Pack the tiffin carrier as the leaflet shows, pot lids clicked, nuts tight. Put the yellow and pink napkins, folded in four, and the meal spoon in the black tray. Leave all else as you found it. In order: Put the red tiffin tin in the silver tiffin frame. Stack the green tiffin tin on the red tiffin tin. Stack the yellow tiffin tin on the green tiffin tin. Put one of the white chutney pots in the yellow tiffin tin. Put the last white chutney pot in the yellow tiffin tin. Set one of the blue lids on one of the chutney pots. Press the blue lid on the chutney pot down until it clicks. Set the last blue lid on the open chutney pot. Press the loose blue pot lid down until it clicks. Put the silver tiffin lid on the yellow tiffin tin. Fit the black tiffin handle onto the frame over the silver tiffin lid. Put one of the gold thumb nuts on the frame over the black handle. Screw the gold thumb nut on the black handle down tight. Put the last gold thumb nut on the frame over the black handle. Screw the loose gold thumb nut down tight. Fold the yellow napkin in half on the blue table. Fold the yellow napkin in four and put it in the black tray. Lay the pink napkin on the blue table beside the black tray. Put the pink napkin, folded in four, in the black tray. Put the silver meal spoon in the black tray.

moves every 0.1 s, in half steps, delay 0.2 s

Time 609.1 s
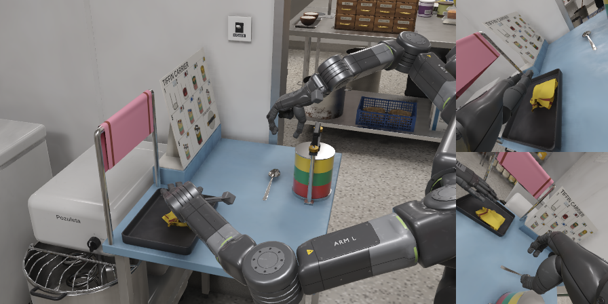C527 R539639563495599512407491536045t515517624i524577625m506577625r490540566l479539559e629592596 L471682517494595530517531406030t556397575i527356597m505347602r482356597l460378586e520642417

L472556488493526500500
L480552489494522502500
L491542494496514501500i500500501
L497534500t501500500
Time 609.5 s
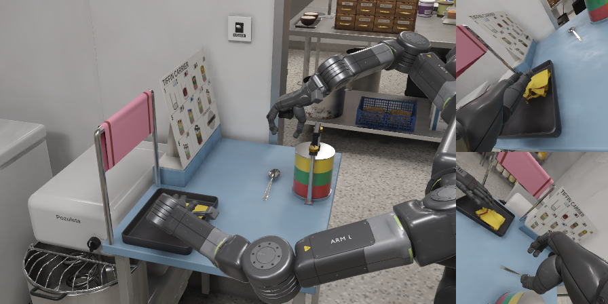C527 R539640563495599512407491536045t515517624i524577625m506577625r490540566l479539559e629592596 L466693515500597526502526403030t556396575i527356596m505346602r482356597l460377585e521646429

L502530503
L502530503
L505524507t499500500
L505516511t498499500
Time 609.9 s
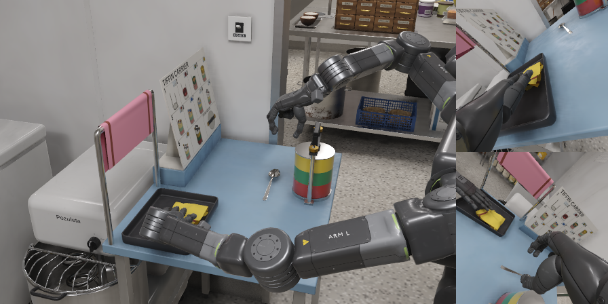C527 R539639563495599512407491536045t515517624i524577625m506577625r490540566l479539559e629592596 L465701515501597525497525403030t557397574i527356597m505346602r482356597l460377585e522648435

L506506515
L507500517t500499500
L507496517t499500500
L507496517t501500500
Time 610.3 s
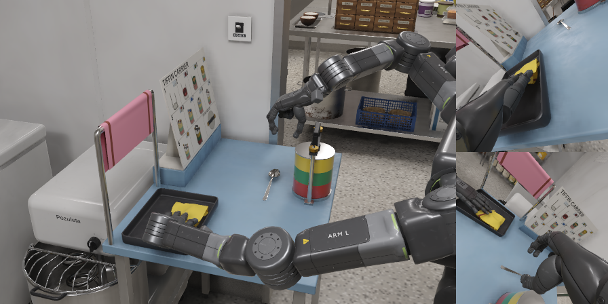C527 R539639563495599512407491536045t515517624i524577625m506577625r490540566l479539559e629592596 L466705518501597525498525403030t556396574i527356597m505346602r482356597l460377585e523649438

L506496513
L504498509t499500500
L503498505t500501500
Lt499500500
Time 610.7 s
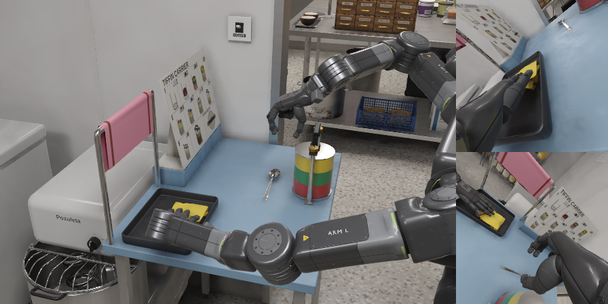C527 R539639563495599512407491536045t515517624i524577625m506577625r490540566l479539559e629592596 L467705521501597525498525403030t556396574i527356597m505346602r482356597l460377585e523649441

hold
hold
L502500499
L502506499503500500500
L502510499504500499500
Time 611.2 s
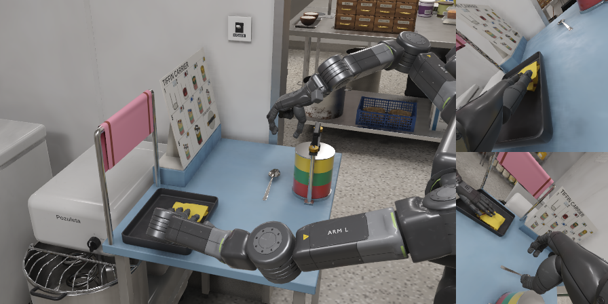C527 R539639563495599512407491536045t515517624i524577625m506577625r490540566l479539559e629592596 L467705521501597525498525403030t555396574i527356597m505346602r482356597l460377585e524649441

L502512499504500499500
L505510504503500500500
L507506510503500500500
L506502513
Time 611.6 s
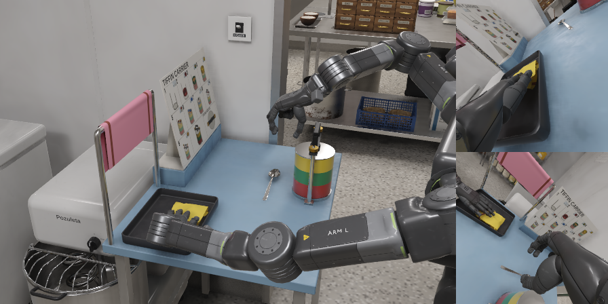C527 R539639563495599512407491536045t515517624i524577625m506577625r490540566l479539559e629592596 L467707522501596527498527404030t555396574i527356597m505346602r482356597l460377585e524650443

L507498517
L507496517
L508496514
L504498509
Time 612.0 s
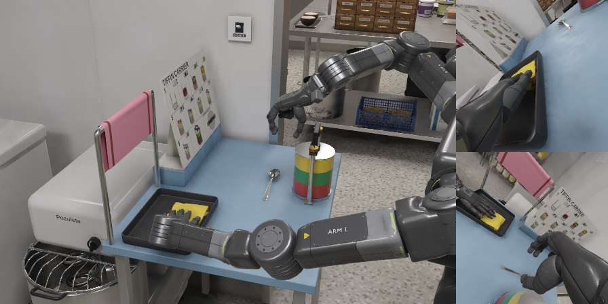C527 R539639563495599512407491536045t515517624i524577625m506577625r490540566l479539559e629592596 L468708525501596528498528404030t555396574i527356597m505346602r482356597l460377585e525650447

L505498507
L505496504
hold
hold
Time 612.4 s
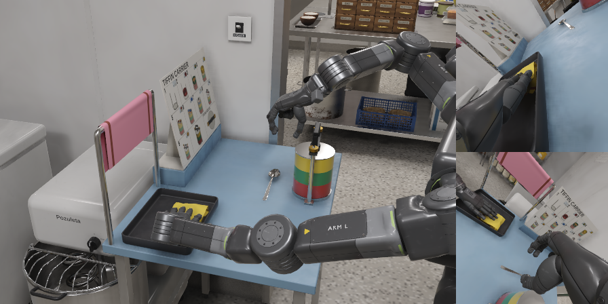C527 R539639563495599512407491536045t515517624i524577625m506577625r490540566l479539559e629592596 L469708528501596528498528404030t555396574i527356597m505346602r482356597l460377585e526650449

L502498496494500502500
L502498496488500501500
L504496502490500500500
L506498508494500499500
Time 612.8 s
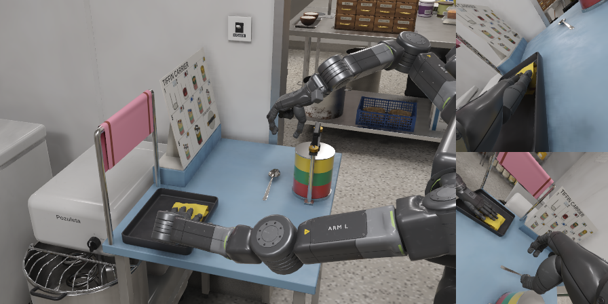C527 R539639563495599512407491536045t515517624i524577625m506577625r490540566l479539559e629592596 L469708527500597525497525403030t555396574i527356597m505346602r482356597l460377585e526649449

L507496510
L506496513
L506498513
L508496514
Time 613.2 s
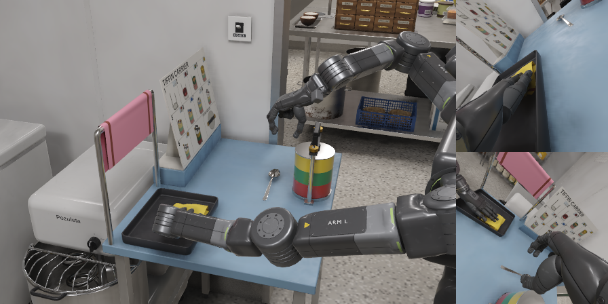C527 R539640563495599512407491537045t515517624i524577625m506577625r490540566l479539559e629592596 L469708529501598521498521402030t555396574i527356597m505346602r482356597l460377585e526647453

L508496511
L506496508
L505498507
L503498505
